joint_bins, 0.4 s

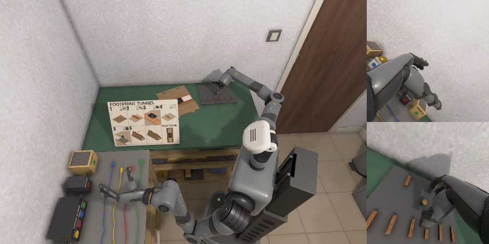R joints -31 82 34 85 -123 71 -117, 415 -683 892, 9 5 -100, 24 -97 -3, 33, tips 17 12 110, 27 80 112, 6 44 74, -13 40 67. L joints 22 16 7 138 -6 -69 104, 559 304 1225, 90 -44 5, -43 -90 -5, 96, tips 17 13 122, 29 -106 123, 6 -107 125, -18 -107 121. Torso joints 571. Base. Camera 161 502 2026, 26 -56 -79, -92 -40 -2

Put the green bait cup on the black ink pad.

131 128 119 126 124 122 131 46 128 135 126 127 121 126 128 128 127 128 128 127 128 128 128 128 128 128 128 255 128 128 128 128 128 128 128 128 128 128 128 128 128 128 128 128
